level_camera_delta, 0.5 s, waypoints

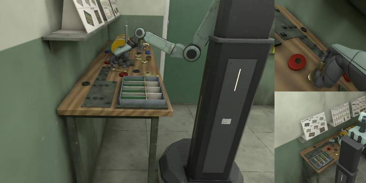R -115 387 1184, -9 100 1, -98 -9 -15, 24, tips 22 26 129, 22 86 130, 8 52 90, -14 49 80. Base. Camera 407, 1 43 90, 100 -2 0

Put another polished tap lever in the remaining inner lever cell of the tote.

R500502498502415496501t500500500i500500500m500500500r500500500 B500500500
